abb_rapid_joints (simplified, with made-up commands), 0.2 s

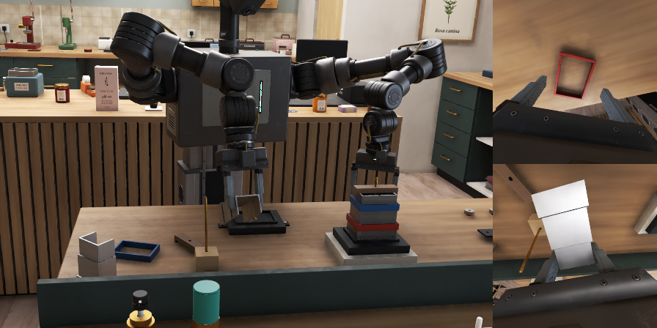R joints 117 16 -117 103 -65 -1 -5, 590 -138 149, 36 -1 -93, -1 100 -2, 58. L joints 116 50 -126 132 -68 2 127, 399 333 63, 0 0 -100, -64 -76 0, 102. Torso joints 734. Base. Camera 1691 -568 596, -89 35 -29, 35 93 4
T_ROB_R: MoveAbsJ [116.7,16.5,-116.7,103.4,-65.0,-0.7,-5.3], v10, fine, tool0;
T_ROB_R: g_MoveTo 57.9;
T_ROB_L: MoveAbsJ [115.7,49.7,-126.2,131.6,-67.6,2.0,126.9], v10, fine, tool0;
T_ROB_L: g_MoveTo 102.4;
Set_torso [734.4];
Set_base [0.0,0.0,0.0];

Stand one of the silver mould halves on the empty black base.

T_ROB_R: MoveAbsJ [116.3,24.0,-115.8,122.1,-57.4,-20.9,-15.4], v400, fine, tool0;
T_ROB_R: g_MoveTo 48.0;
T_ROB_L: MoveAbsJ [115.6,49.6,-126.2,131.6,-67.6,1.9,127.0], v10, fine, tool0;
Set_base [0.1,0.0,0.0];
